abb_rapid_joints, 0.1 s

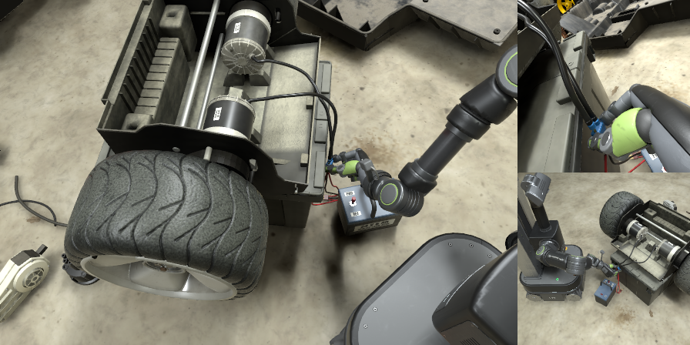R joints 117 35 33 132 20 72 40, 484 -76 256, 72 50 -47, 40 -86 -31, 9, tips 17 32 114, 21 62 112, 7 51 61, -12 48 55, -26 45 51. Torso joints 135. Camera 172 295 1119, 42 -23 -88, -63 -77 -10
MoveAbsJ [116.9,35.0,32.7,131.7,19.9,71.5,39.6], vmax, fine, tool0;
g_MoveTo 8.6;
Set_thumb [16.9,31.6,114.3];
Set_index [21.4,62.2,112.3];
Set_middle [6.7,50.5,61.4];
Set_ring [-11.8,47.9,54.9];
Set_little [-25.9,45.2,51.2];
Set_torso [135.2];

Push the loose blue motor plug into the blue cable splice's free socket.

MoveAbsJ [119.2,37.3,30.5,133.5,18.7,70.7,38.8], vmax, fine, tool0;
g_MoveTo 0.0;
Set_thumb [22.7,58.0,104.1];
Set_index [22.3,46.3,106.9];
Set_middle [6.8,50.6,61.4];
Set_ring [-11.8,47.5,55.0];
Set_little [-25.7,45.2,51.2];
